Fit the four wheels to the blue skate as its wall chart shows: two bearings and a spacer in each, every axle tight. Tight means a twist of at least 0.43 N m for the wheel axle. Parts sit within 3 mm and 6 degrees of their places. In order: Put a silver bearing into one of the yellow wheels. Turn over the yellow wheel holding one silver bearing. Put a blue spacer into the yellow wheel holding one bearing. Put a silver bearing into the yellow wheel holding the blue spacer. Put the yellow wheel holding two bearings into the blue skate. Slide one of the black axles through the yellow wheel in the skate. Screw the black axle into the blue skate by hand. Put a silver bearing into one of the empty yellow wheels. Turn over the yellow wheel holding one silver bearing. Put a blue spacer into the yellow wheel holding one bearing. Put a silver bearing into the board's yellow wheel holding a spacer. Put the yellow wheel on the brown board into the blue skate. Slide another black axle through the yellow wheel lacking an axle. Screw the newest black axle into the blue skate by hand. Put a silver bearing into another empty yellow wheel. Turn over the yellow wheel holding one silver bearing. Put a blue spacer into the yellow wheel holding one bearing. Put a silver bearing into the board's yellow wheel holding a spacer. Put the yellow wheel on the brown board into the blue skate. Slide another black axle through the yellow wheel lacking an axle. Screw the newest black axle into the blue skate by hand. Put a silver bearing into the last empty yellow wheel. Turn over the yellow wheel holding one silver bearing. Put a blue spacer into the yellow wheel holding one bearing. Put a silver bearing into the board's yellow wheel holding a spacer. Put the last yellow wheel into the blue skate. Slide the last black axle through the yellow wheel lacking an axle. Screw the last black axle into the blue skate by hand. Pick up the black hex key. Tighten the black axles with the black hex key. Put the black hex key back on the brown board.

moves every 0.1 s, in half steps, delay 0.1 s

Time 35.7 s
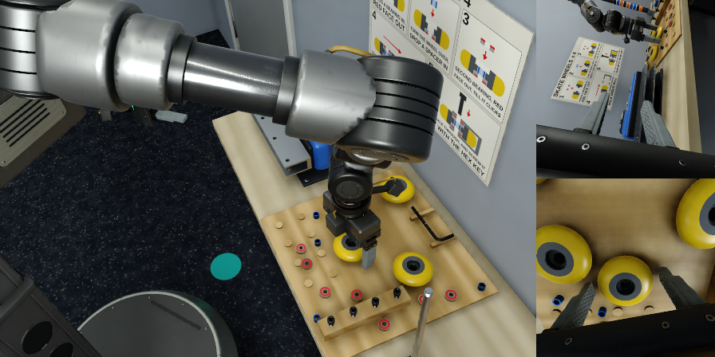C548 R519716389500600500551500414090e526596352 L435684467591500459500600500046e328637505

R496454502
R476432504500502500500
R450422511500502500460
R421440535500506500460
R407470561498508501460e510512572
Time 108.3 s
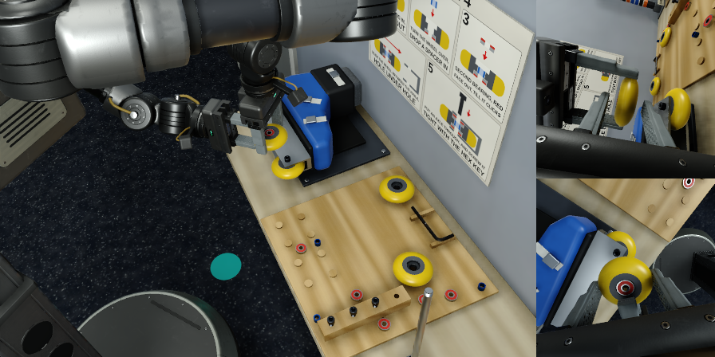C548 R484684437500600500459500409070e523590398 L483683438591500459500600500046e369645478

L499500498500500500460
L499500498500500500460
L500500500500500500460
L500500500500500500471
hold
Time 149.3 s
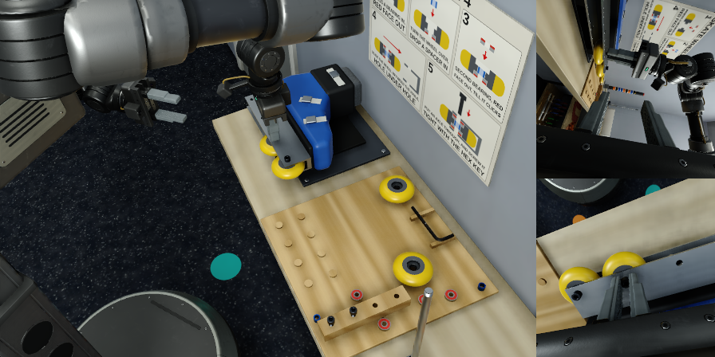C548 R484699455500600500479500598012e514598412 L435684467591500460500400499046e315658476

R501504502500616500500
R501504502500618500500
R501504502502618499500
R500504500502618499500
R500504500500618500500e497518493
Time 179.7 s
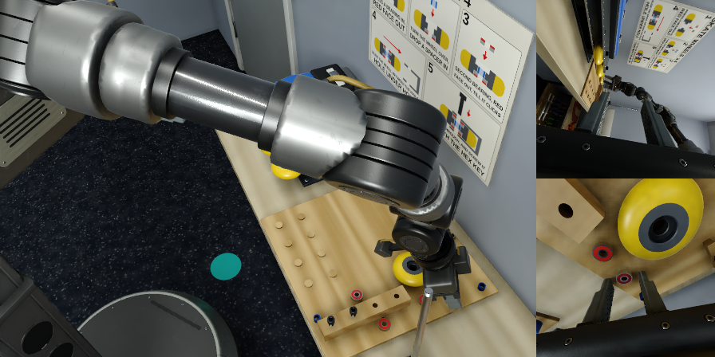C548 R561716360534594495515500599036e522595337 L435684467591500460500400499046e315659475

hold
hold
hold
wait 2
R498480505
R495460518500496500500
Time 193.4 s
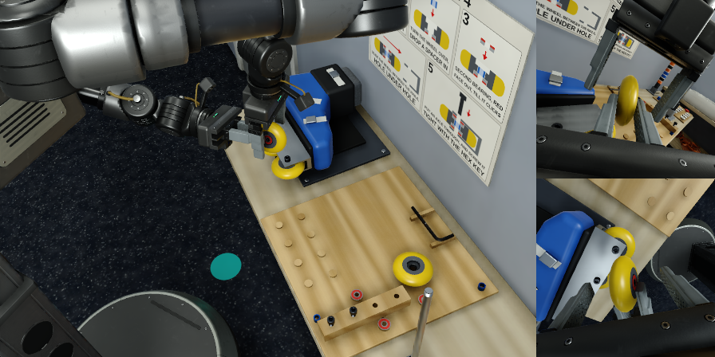C548 R484684437494600503459500409094e525586394 L482683438591500459460484410024e361654469

R501500497494500492500 L500500500606500453500e516478530
L500498500606500453500
R500500500499500498500 L500498500606500453500
L499500498603500452500
L500500500601500453500
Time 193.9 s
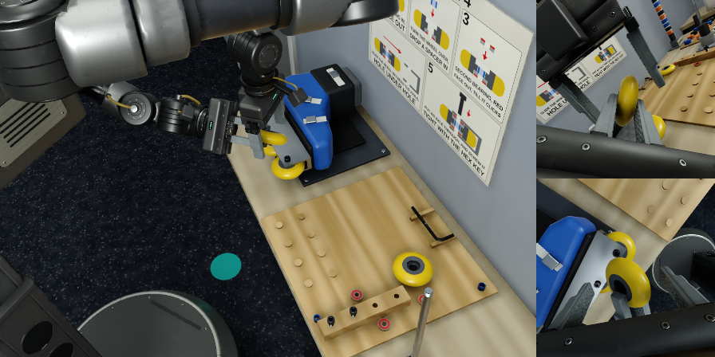C548 R484684437500600500459500409094e523586401 L482683438591501459476581446024e365648476

L500500500582500463500
R500500500500498500460 L500498500560500473500
R500500500500500500460 L500498500532500484500
R499500498500500500460
R497500499500500500460 L497500499502500499500
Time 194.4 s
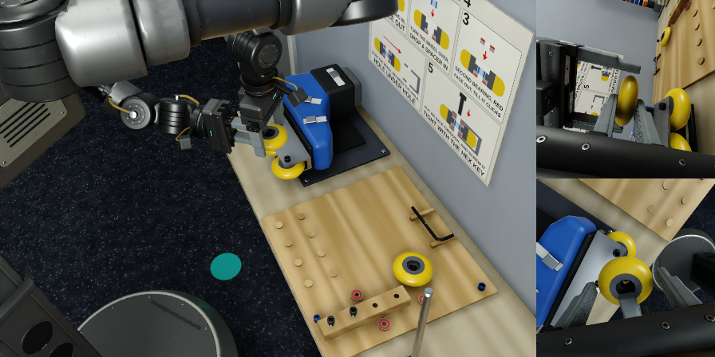C548 R484684437500600500459500409077e522586401 L483683438591500459500600500024e369645478

R498500501500500500460
R500500500500500500490
R500500500500500500490
R500500500500500500490
hold
R500498500
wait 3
L499500498500500500522
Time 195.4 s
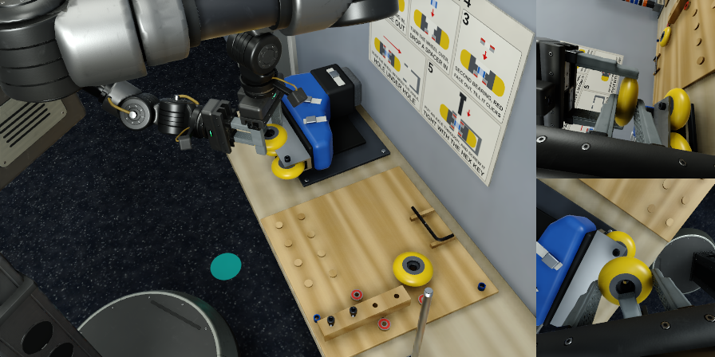C548 R484684437500600500460500409070e523586401 L482683438591500460500600500024e368645478

hold
hold
hold
hold
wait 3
L482500508e491494515
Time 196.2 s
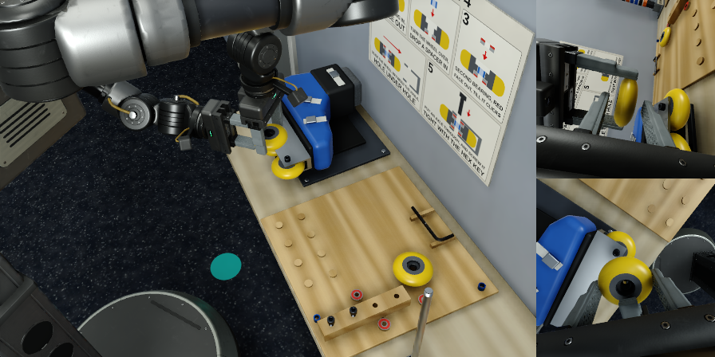C548 R484684437500600500459500409070e523586401 L482683438591500460500600500046e368645478

R499498498 L462500519e473494532
R504486494 L438500532e448498550
R513472485500498500500 L416500542e430496560
R531472462498494501500 L405500553e420490562
R549488439498492501500 L402500559e415486560
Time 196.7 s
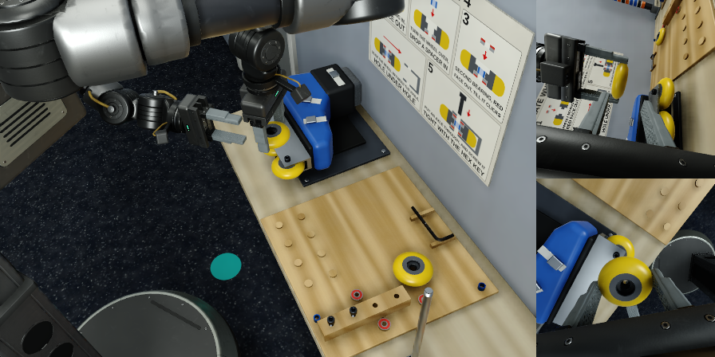C548 R486681435500600500461500408070e524583398 L467683445592500460500600500046e358644488

R564522419500490500500 L402502561e415484555
R576554409502488499500 L408502563e420480547
R577576409500488500500 L415502560e427480537
R576588409500490500500 L422502557e432482530
R564592423502490499500 L442502541e452486519
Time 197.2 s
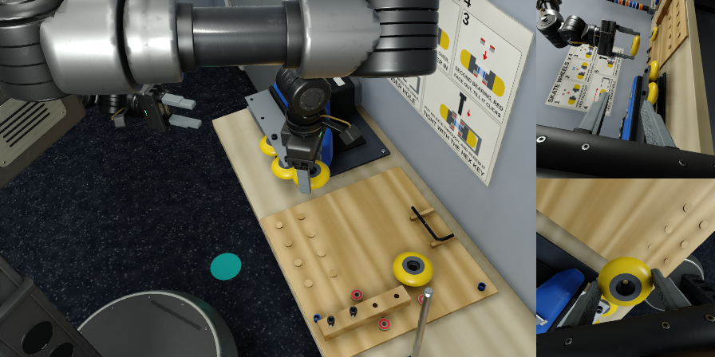C548 R505693412499600499470499405070e529585372 L442683462592501460500600500046e336639502

R551590438501490497500 L463502525e470492511
R531578462 L483500512e486496504
R516564482500498500500 Le496500502
R505540496
R500520500
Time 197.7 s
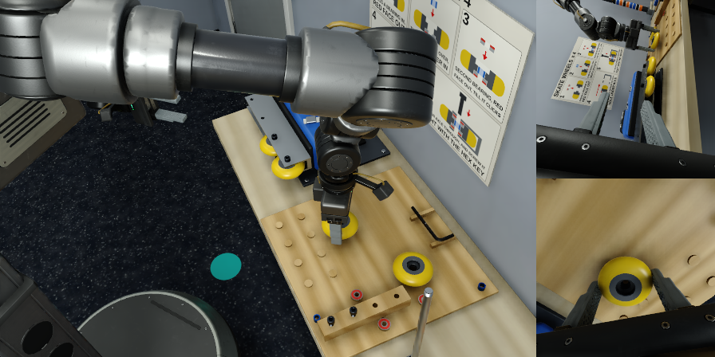C548 R515714400500600499476499403070e527595363 L435684467591500460500600500046e328636505

R498508501
R498504501502500499520 L499500498
hold
R500500500
hold
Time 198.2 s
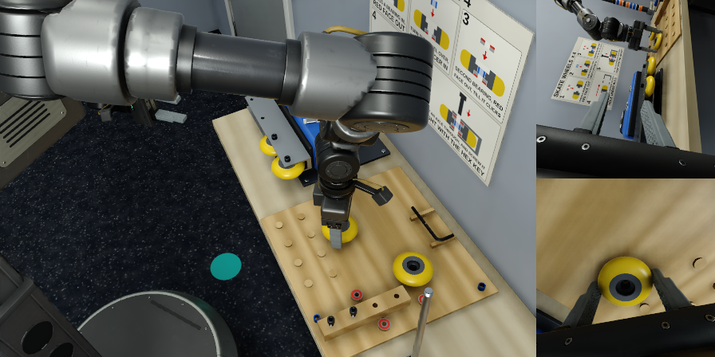C548 R515716400500600500476500403078e527597364 L435684467591500460500600500046e328637505

hold
hold
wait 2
R500482500
R500462500
R499452498
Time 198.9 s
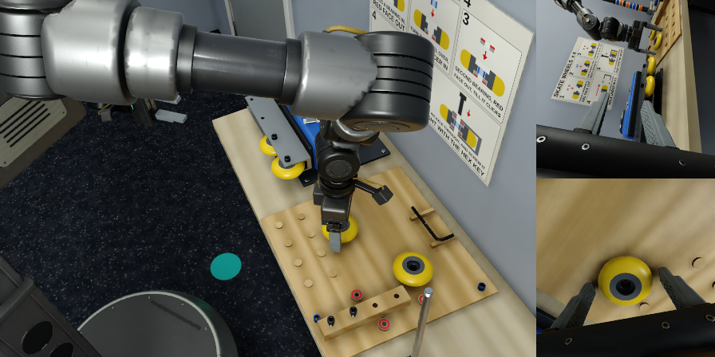C548 R515714400500600500476500403090e527596363 L435684467591500460500600500046e328637505

R496454491498504501460
R490470467498514501460
R481488443500526500460
R472498414500540500460e491488430
R465500393500550500463e484484415
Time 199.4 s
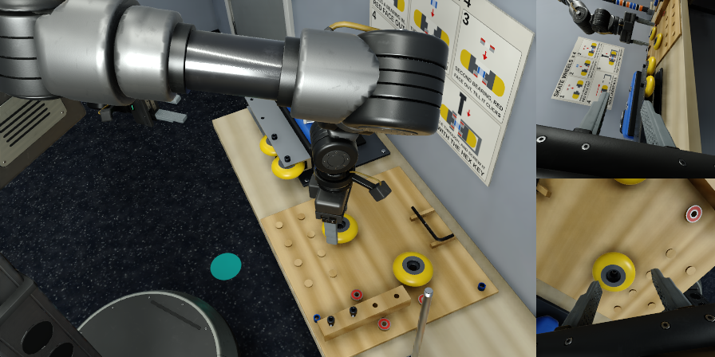C548 R513705394500600500466500406063e527590353 L435684467591500460500600500046e328637505

R461500384500554500500e477482405
R459502385500552500500e471484406
R464506394500550500500
R471508406500546500500
R479512433501534502500
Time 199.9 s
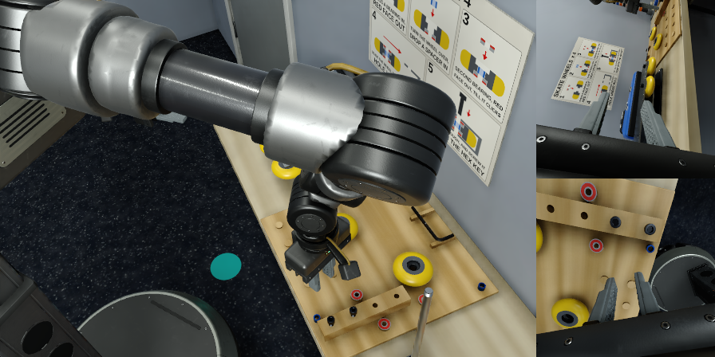C548 R503706363500600500426500433026e521586330 L435684467591500459500600500046e328637505

R487514460501522502500
R494508481500512500500
hold
hold
hold
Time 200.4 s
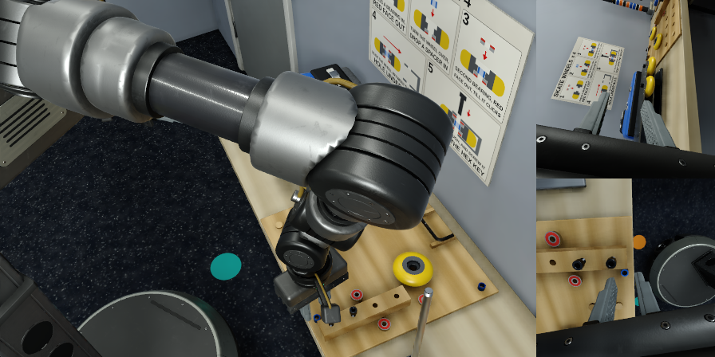C548 R500708353500600500414500449026e519585324 L435684467591500460500600500046e328637505

R501510502
R501520502
R500528500
R501530502
R500522500
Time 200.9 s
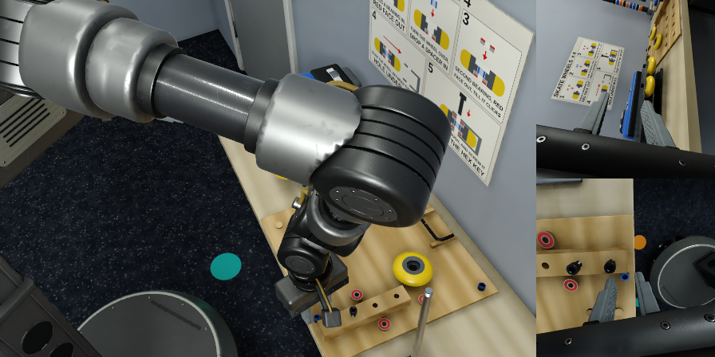C548 R500713353500600500414500449026e520587327 L435684467591500460500600500046e328637505

R498514501
R500506500
hold
hold
R500500500500500500474
hold
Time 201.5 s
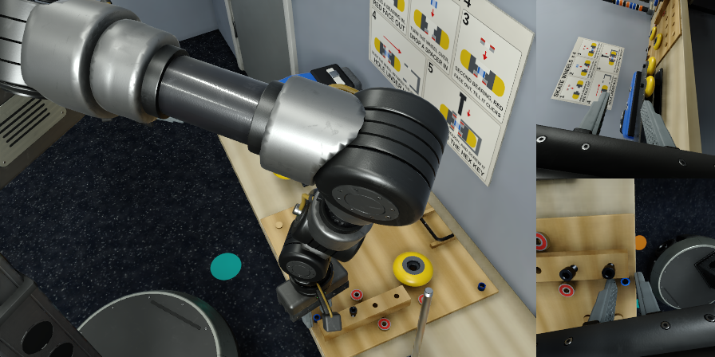C548 R500716353500600500414500449026e520590330 L435684467591500460500600500046e328637505

hold
hold
hold
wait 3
R501484506
R506466517
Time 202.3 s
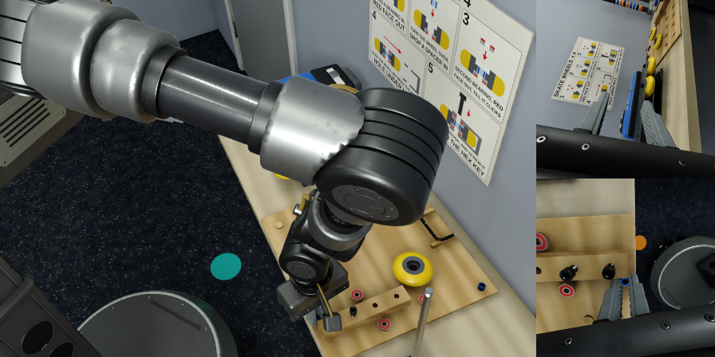C548 R500715353500600500414500448011e520590330 L435684467591500460500600500046e328637505

R514460542
R521464567
R529480590
R534494605
R536500611
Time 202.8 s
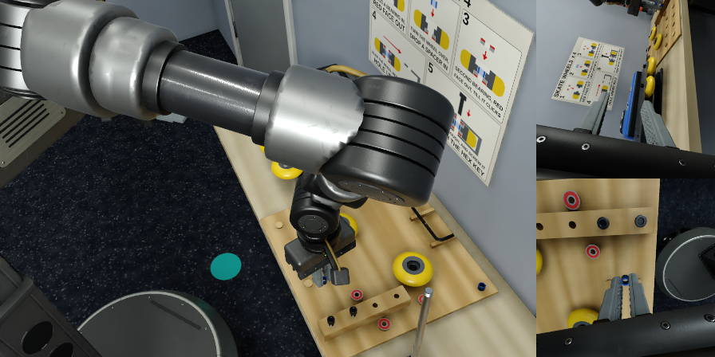C548 R505707370500600500414500449011e522588332 L435684467591500460500600500046e328637505

R534500612
R532498602e518514584
R528498586
R519500562
R510500537
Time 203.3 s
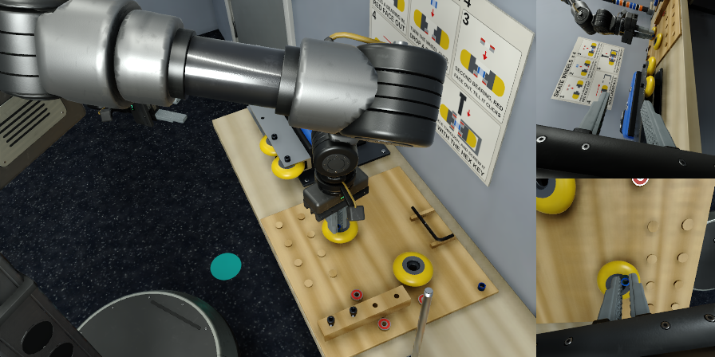C548 R514707397500600500414500449011e527593354 L435684467591500460500600500046e328637505

R506500517
hold
hold
hold
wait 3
R500504500
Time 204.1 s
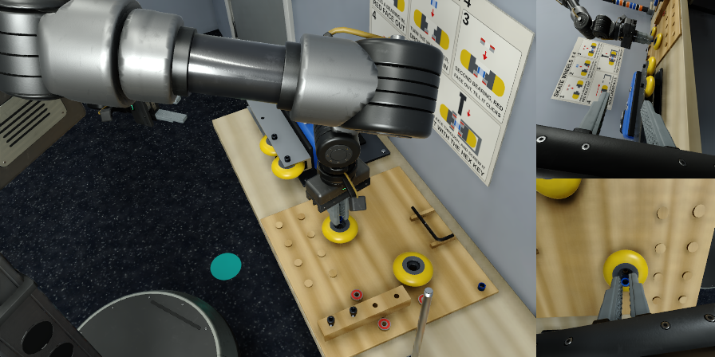C548 R515707400500600500414500449011e527594358 L435684467591500460500600500046e328637505

R500510500
R500514500
R500516500
R498512501
R498508501
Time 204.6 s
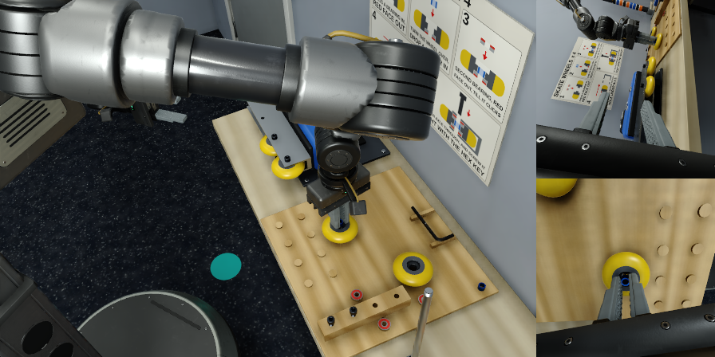C548 R515711400500600500414500449011e526596359 L435684467591500460500600500046e328637505

hold
hold
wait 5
R499500498500494500500
R499500498500488500500
hold
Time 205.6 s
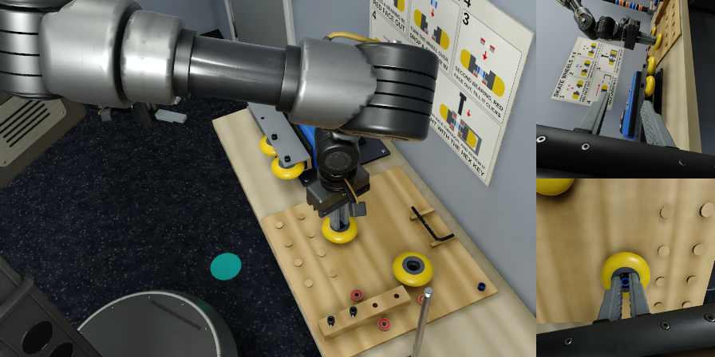C548 R515711400500600500415500447011e526597359 L435684467591500460500600500046e328637505

hold
hold
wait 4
R500500500500494500500
R501500502500488500500
hold
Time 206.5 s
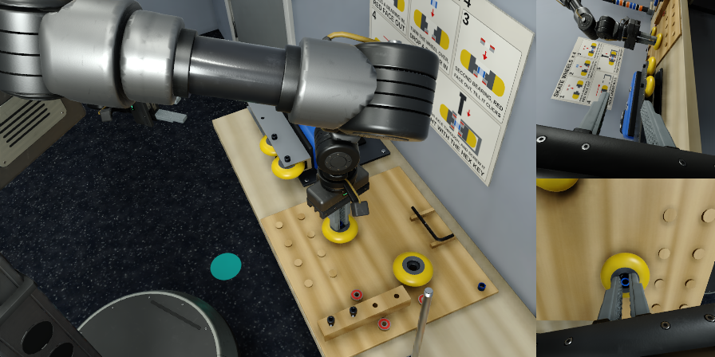C548 R515711400500600500418500443011e526597359 L435684467591500460500600500046e328637505

hold
hold
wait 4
R499498498500494500500
R499498498500488500500
R500500500
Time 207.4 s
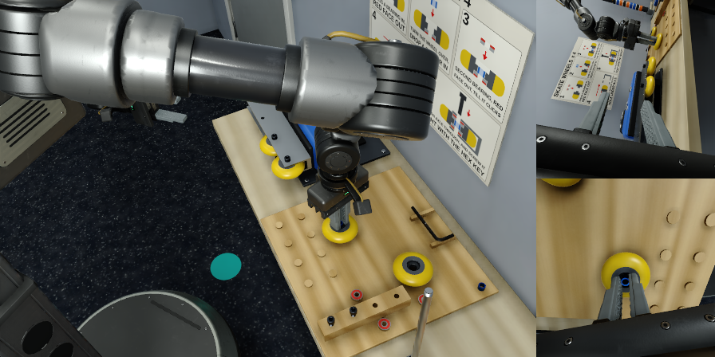C548 R515711400500600500421500438011e526596359 L435684467591500460500600500046e328637505

hold
hold
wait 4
R500500500500500500514
R500500500500500500511
hold
